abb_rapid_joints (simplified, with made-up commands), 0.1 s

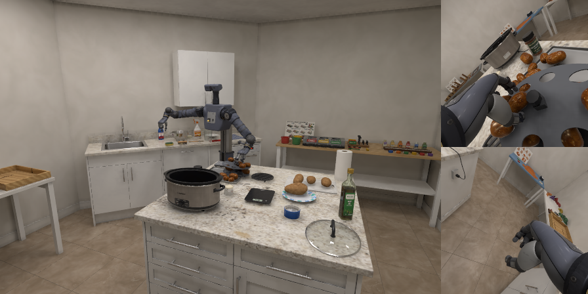R joints 63 69 -54 117 69 -72 30, 520 -291 288, 0 -1 -100, 97 26 0, 22, tips 15 21 124, 15 73 126, 7 43 74, -10 40 66, -21 39 59. L joints -12 44 43 82 68 -57 -35, 425 660 115, 24 3 -97, -96 -12 -24, 51, tips 15 -14 125, 24 -80 126, 7 -80 126, -10 -40 66, -21 -39 60. Torso joints 867. Base. Camera 1972 1981 715, -69 -69 -22, -71 71 0
T_ROB_R: MoveAbsJ [63.5,68.9,-53.6,116.7,68.5,-72.2,29.9], v10, fine, tool0;
T_ROB_R: g_MoveTo 21.7;
T_ROB_R: Set_thumb [15.1,21.4,124.1];
T_ROB_R: Set_index [15.0,72.9,125.8];
T_ROB_R: Set_middle [6.6,43.2,74.3];
T_ROB_R: Set_ring [-10.0,39.9,65.8];
T_ROB_R: Set_little [-21.1,39.3,59.2];
T_ROB_L: MoveAbsJ [-12.3,44.2,42.5,81.8,68.1,-57.4,-34.7], v10, fine, tool0;
T_ROB_L: g_MoveTo 51.2;
T_ROB_L: Set_thumb [14.7,-13.8,124.5];
T_ROB_L: Set_index [23.7,-79.8,125.8];
T_ROB_L: Set_middle [6.7,-80.1,125.7];
T_ROB_L: Set_ring [-9.8,-40.1,66.2];
T_ROB_L: Set_little [-21.1,-38.9,59.6];
Set_torso [866.6];
Set_base [0.0,0.0,0.0];

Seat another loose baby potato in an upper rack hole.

T_ROB_R: g_MoveTo 21.9;
T_ROB_R: Set_thumb [15.1,21.5,124.1];
T_ROB_R: Set_index [14.9,72.7,125.8];
T_ROB_R: Set_middle [6.6,43.3,74.5];
T_ROB_R: Set_ring [-10.0,39.8,65.7];
T_ROB_R: Set_little [-21.6,39.2,58.7];
T_ROB_L: MoveAbsJ [-12.4,44.2,42.6,81.9,68.0,-57.4,-34.7], v10, fine, tool0;
T_ROB_L: g_MoveTo 45.9;
T_ROB_L: Set_thumb [14.7,-18.8,124.5];
T_ROB_L: Set_index [23.7,-74.8,125.8];
T_ROB_L: Set_middle [6.6,-75.1,125.7];
T_ROB_L: Set_ring [-9.9,-40.2,65.5];
T_ROB_L: Set_little [-20.8,-38.8,59.7];
